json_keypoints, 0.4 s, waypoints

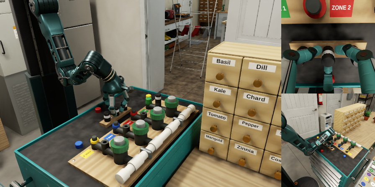R 470 97 24, 0 0 -100, -24 -97 0, 32, tips 0 -23 152, 21 12 152, -22 13 152. Base. Camera 1226 -330 504, -73 54 -42, 61 79 -4
{"arm": {"points": [470.3, 97.4, 144.2, 476.8, 122.3, 24.2, 464.2, 72.0, 24.3], "thumb": [0.0, -22.9, 152.4], "index": [20.9, 12.0, 152.2], "middle": [-22.3, 12.9, 152.0]}, "base": [0.0, 0.0, 0.000]}

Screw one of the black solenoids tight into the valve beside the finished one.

{"arm": {"points": [469.9, 97.3, 141.6, 475.5, 117.4, 21.6, 465.3, 76.9, 21.6], "thumb": [0.0, -18.9, 152.5], "index": [17.8, 9.9, 152.3], "middle": [-17.5, 9.8, 152.0]}, "base": [-0.1, 0.0, 0.000]}
